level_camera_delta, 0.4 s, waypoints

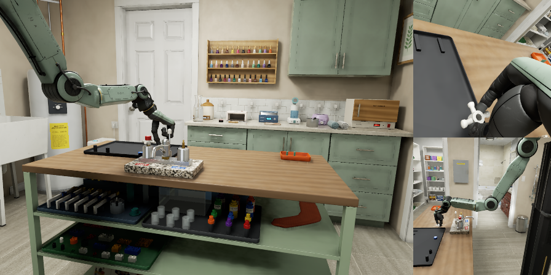R -202 244 1260, 0 100 0, 86 0 51, 8, tips 19 35 148, 21 71 150, 8 53 81, -13 49 72. Base. Camera 1143, 0 17 99, 100 -2 0

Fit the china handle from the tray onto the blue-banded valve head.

R520417462499499500492t502514497i502487496m500501496r500502496
